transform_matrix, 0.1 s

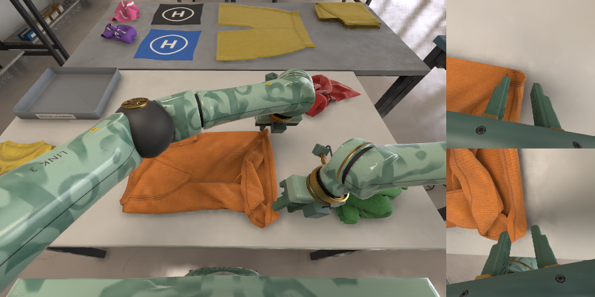R 298 -146 54, 1 31 -95, 0 -95 -31, 30. L 542 -141 59, 37 0 -93, 1 -100 0, 30. Base. Head 0 56. Camera 156 0 513, 56 0 -83, 0 -100 0
right matrix: 1.000 0.003 0.009 0.298 0.000 -0.952 0.308 -0.146 0.009 -0.308 -0.951 0.054; gripper: 0.030
left matrix: 0.931 0.010 0.366 0.542 0.010 -1.000 0.003 -0.141 0.366 0.001 -0.931 0.059; gripper: 0.030
base: 0.000 0.000 0.000
head: -0.001 0.978

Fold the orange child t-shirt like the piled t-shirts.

right matrix: 1.000 0.028 0.001 0.299 0.027 -0.961 0.274 -0.150 0.008 -0.274 -0.962 0.070
left matrix: 0.945 0.045 0.324 0.541 0.045 -0.999 0.007 -0.139 0.324 0.008 -0.946 0.078
head: -0.001 0.979
